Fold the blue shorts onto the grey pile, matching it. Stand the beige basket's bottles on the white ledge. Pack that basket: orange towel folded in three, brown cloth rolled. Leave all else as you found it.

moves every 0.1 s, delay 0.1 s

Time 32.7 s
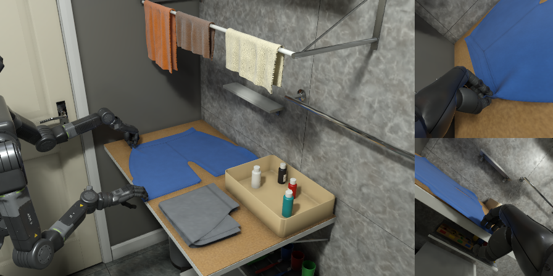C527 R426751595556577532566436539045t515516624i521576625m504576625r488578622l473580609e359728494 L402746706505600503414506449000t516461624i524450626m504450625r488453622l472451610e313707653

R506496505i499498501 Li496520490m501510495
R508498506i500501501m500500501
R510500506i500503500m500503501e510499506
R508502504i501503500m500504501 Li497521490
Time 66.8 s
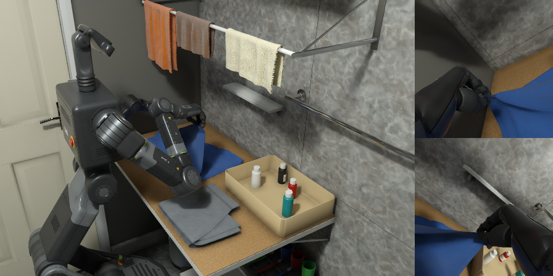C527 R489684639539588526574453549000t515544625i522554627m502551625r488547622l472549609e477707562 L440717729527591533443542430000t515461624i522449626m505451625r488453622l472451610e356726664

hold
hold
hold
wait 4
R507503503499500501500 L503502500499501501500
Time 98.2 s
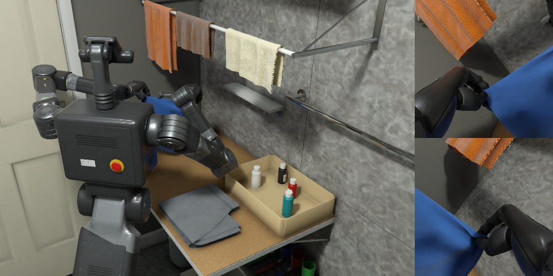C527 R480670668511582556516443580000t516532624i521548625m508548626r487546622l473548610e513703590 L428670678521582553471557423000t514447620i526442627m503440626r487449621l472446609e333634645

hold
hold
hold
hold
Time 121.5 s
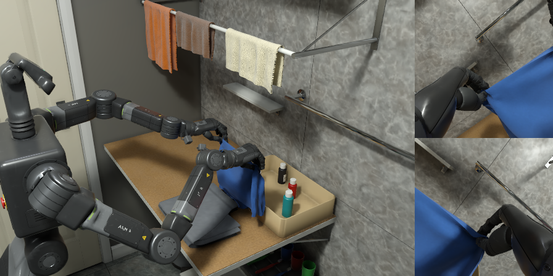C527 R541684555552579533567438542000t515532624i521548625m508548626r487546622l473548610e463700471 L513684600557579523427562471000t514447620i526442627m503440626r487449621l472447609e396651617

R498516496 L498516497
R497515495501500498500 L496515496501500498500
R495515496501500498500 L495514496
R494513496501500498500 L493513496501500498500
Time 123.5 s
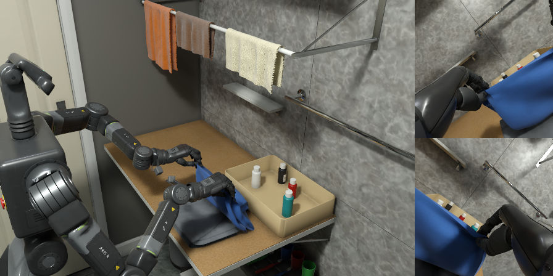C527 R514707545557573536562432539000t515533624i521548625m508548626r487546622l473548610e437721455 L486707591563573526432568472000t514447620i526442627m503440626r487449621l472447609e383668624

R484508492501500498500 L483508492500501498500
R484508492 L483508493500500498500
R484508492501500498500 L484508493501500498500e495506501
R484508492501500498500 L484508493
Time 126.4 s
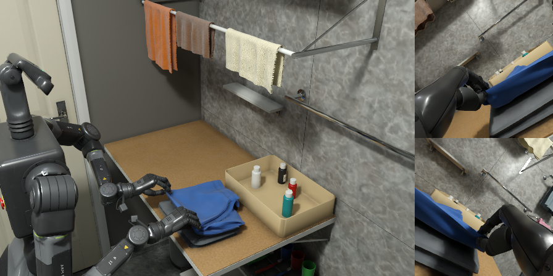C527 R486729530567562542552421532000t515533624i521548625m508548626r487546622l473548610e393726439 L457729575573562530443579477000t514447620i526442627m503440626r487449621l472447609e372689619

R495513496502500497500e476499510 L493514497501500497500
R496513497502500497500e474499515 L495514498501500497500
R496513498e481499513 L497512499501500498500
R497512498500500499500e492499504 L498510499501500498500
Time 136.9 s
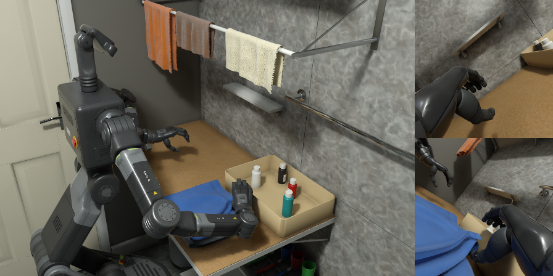C527 R526730571499562579499421562070t515504624i521589626m504589625r487590622l473591609e463692492 L469718656562574525431567473050t515486624i521421625m504420625r487420622l473418609e396686711

R495500512
R495500512
R496500512
R500500510
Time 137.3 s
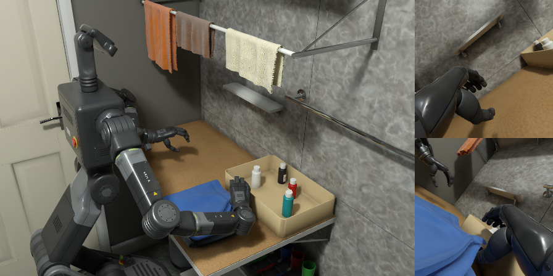C527 R524730576499562579500421562070t515504624i521589626m504589625r487590622l473591609e463694493 L469718656562574525431567473050t515486624i521421625m504420625r487420622l473418609e396686711

R503499509
R508498508
R511498509
R514497509
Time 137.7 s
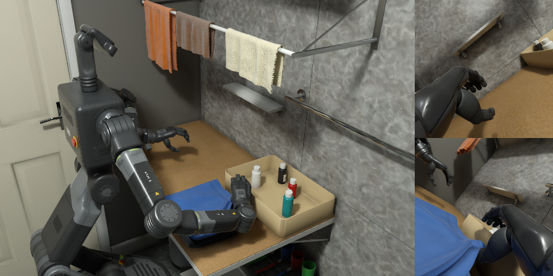C527 R527730580499562579500421562070t515504624i521589626m504589625r487590622l473591609e465695496 L469718656562574525431567473050t515486624i521421625m504420625r487420622l473418609e396686711

R514496508
R512495507
R509495505
R507495499
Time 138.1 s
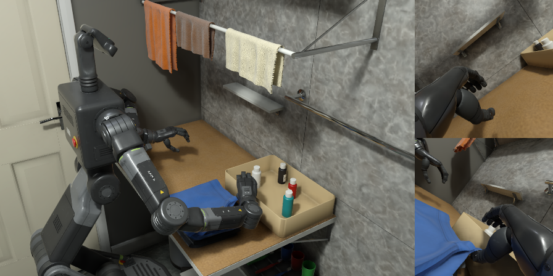C527 R532728582499562579500421562070t515504624i521589626m504589625r487590622l473591609e469696500 L470719656562574525431567473050t515486624i521421625m504420625r487420622l473418609e396686711

R505496494
R506496489
R507496488
R507495489
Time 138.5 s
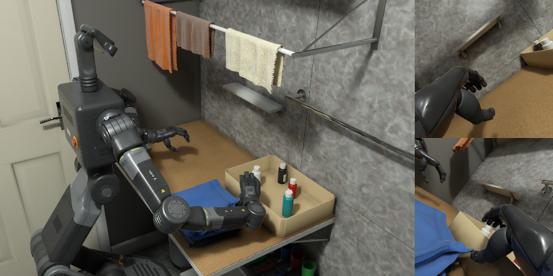C527 R534727579499562579499421562070t515504624i521589626m504589625r487590622l473591609e470695500 L469718656562574525431567473050t515486624i521421625m504420625r487420622l473418609e396686711

R504495491
R503493492
R501492493
R500492494
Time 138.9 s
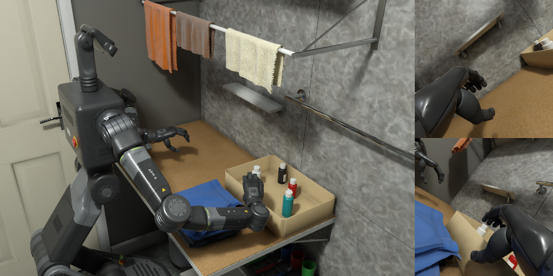C527 R536725575500562579500421562070t515504624i521589626m504589625r487590622l473591609e471693499 L470719656562574525431567473050t515486624i521421625m504420625r487420622l473418609e396686711

R498492494
R498490494
R498490495
R498493497
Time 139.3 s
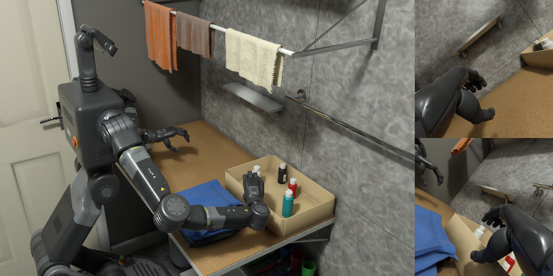C527 R536722572500562579500421562070t515504624i521589626m504589625r487590622l473591609e471691497 L470718656562574525431567473050t515486624i521421625m504420625r487420622l473418609e396686711

hold
hold
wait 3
R498499501
hold
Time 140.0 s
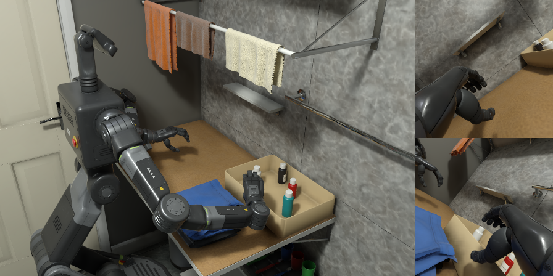C527 R536721572499562579500421562070t515504624i521589626m504589625r487590622l473591609e470690496 L469718656562574525431567473050t515486624i521421625m504420625r487420622l473418609e396686711

hold
hold
R500493500501504503500t500495500i500506500m500506500r500505500l500506498
R501488499502509506500t500490500i500511500m500511500r500510500l500507497
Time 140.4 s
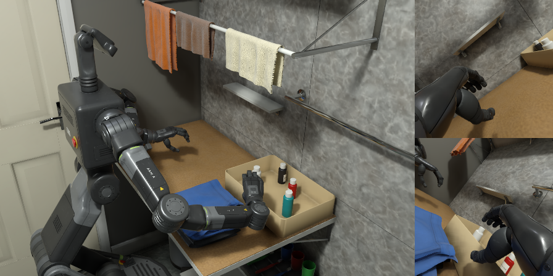C527 R536721572500562579500421562070t515504624i521589626m504589625r487590622l473591609e470690495 L469719656562574525431567473050t515486624i521421625m504420625r487420622l473418609e396686711

R501486498502511508500l500507497
R501487498503511508500l499506497
R502487499503512508500
R502488499503512508500
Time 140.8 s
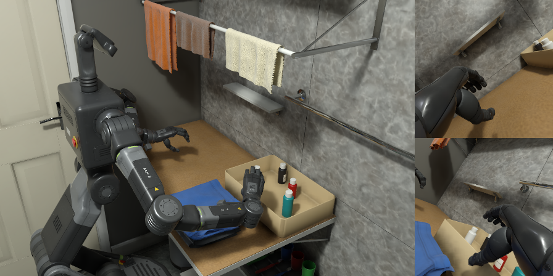C527 R537715571506559581521420557090t515494624i521600626m504599625r487600622l473597606e464686489 L469718656562574525431567473050t515486624i521421625m504420625r487420622l473418609e396686711

R502487498503512508500e486497489
R503488498503512508500
R503489498503512508500
R503489498503513508500
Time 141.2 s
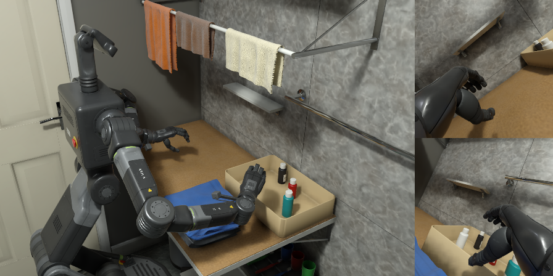C527 R538710569513557581539422548091t515494624i521600626m504600625r487600622l473596606e459685484 L469718656562574525431567473050t515486624i521421625m504420625r487420622l473418609e396686711

R503490498503513509500
R503491498503513509500
R504492497503513509500
R504494497503514509500
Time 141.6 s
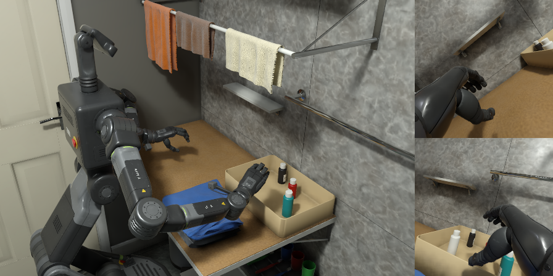C527 R540707568520556581555426537091t515494624i521600626m504600625r487600622l473596606e455683482 L469718656562574525431567473050t515486624i521421625m504420625r487420622l473418609e396686711

R505496497503514510500
R505496497503514510500
R506496496503515510500
R506497496504515510500
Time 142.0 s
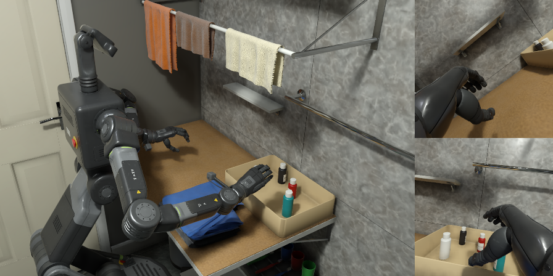C527 R543705566528556578572434521091t515494624i521600626m504600625r487600622l473596606e451683480 L469718656562574525431567473050t515486624i521421625m504420625r487420622l473418609e396686711

R507497495504515510500
R508497495503514509500
R508497495503514509500
R508497495503515510500
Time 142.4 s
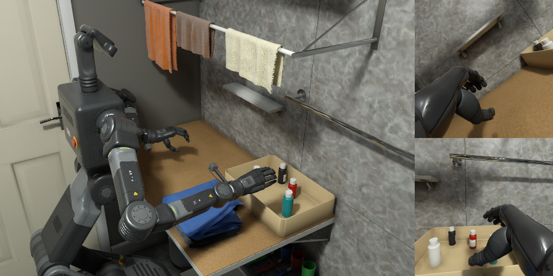C527 R546705564537556574583444501091t515494624i521600626m504600625r487600622l473596606e448685480 L469718656562574525431567473050t515486624i521421625m504420625r487420622l473418609e396686711

R508497495503515510500
R508497495503514510500
R509498495503514510500e507501503
R509498495503514509500e509500504
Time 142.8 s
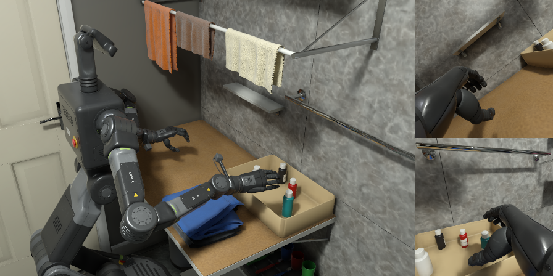C527 R550704561543559568589458481091t515494624i521600626m504600625r487600622l473596606e448687481 L469718656562574525431567473050t515486624i521421625m504420625r487420622l473418609e396686711

R509498496503514509500e510502505
R509497496503513509500e511503506
R509498497502513509500
R509498497502513509500
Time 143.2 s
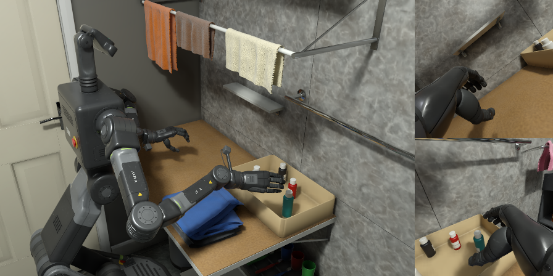C527 R554704558548562562588471462091t515494624i521600626m504600625r487600622l473596606e452687483 L469719656562574525431567473050t515486624i521421625m504420625r487420622l473418609e396686711

R509498498503512509500
R509499498503512509500
R510504499502512508500
R511508500502512508500
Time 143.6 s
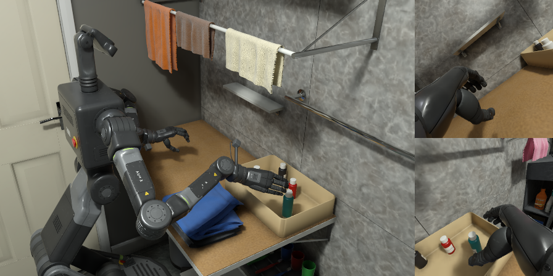C527 R558704557550566556582484445091t515494624i521600626m504600625r487600622l473596606e458689487 L469718656562574525431567473050t515486624i521421625m504420625r487420622l473418609e396686711

R512513501503512508500
R512516502503511508500e515511519
R513519503502511508500e514512520
R512518503502510507500e513512521
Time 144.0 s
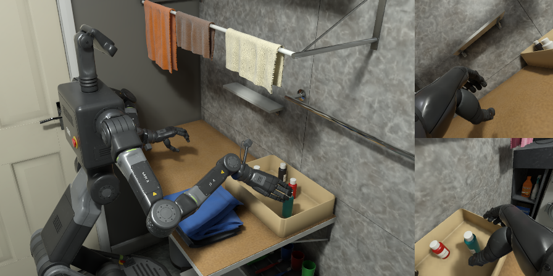C527 R563710557551570550573495432091t515494624i521600626m504600625r487600622l473596606e465694494 L469718656562574525431567473050t515486624i521421625m504420625r487420622l473418609e396686711

R507512502501507504500
hold
hold
hold
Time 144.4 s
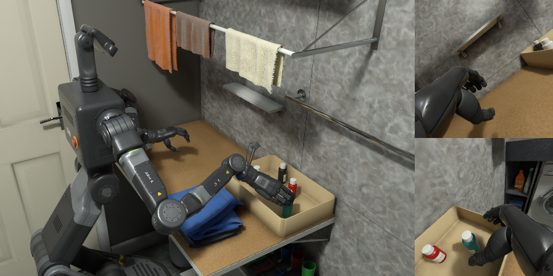C527 R566715557551572547568500426091t515494624i521600626m504600625r487600622l473596606e468697500 L470719656562574525431567473050t515486624i521421625m504420625r487420622l473418609e396686711

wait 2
Rt500499500r500499500
Rt500497500i501503500m500502500r500482499l500497501
Rt500495499i502505499m501504500r501452483l503467501
Rt500495499i502505499m502506500r502444458l506445481
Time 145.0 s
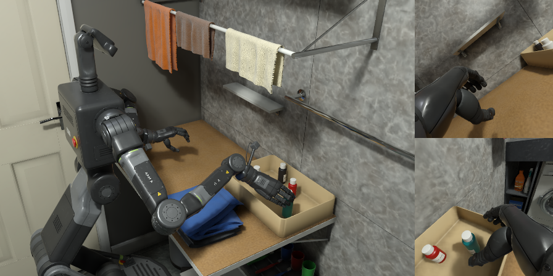C527 R566715557551572547568500426094t515492624i522602625m504601626r487589621l473593608e468697500 L470719656562574525431567473050t515486624i521421625m504420625r487420622l473418609e396686711

Ri502503499m502505500r502462450l506450458
Rr501486464l502475456
hold
Rr501500497l500501491
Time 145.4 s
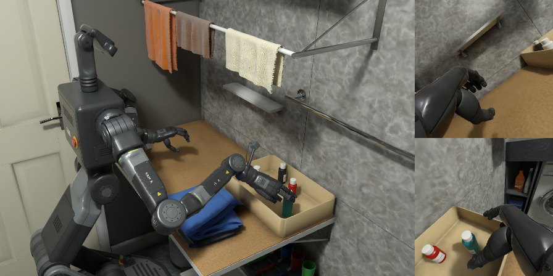C527 R566715557551572547568500426096t515488623i524604625m506606626r489541573l478537572e468697500 L470718656562574525431567473050t515486624i521421625m504420625r487420622l473418609e396686711

R500499501t500507501i500498500m500498499r501500496l501501494
R501502502t500513501i500492500m500492499
R502504504t500515501i500490500m500488500
R503506505t500512500i500492499m500487500
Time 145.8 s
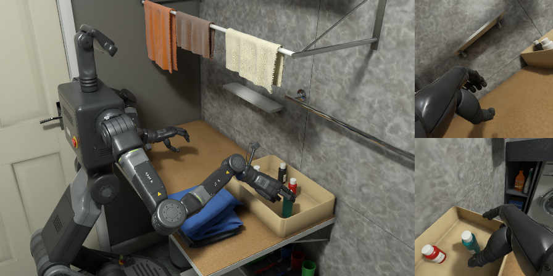C527 R566715557551572547568500426092t515494624i524600626m506603625r490540567l479539560e468697500 L470718656562574525431567473050t515486624i521421625m504420625r487420622l473418609e396686711

R504507505500500500500t500505500i500492499m500488500
R504509505t500503500i500496500m500495500
R504510506t500503500i500499500m500499500
R505511506t500501500i500499500m500499500
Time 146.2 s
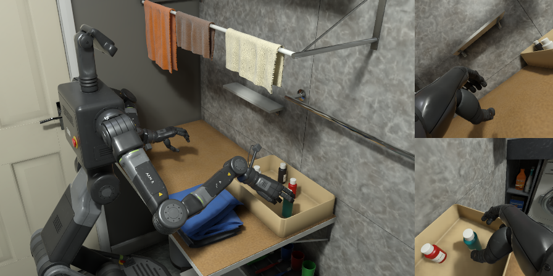C527 R568719559551572547568500426069t515505624i524589625m506589625r490540566l479539560e468699503 L470718656562574525431567473050t515486624i521421625m504420625r487420622l473418609e396686711

R506510506
R506511507i500498500
R506511507
R506510507
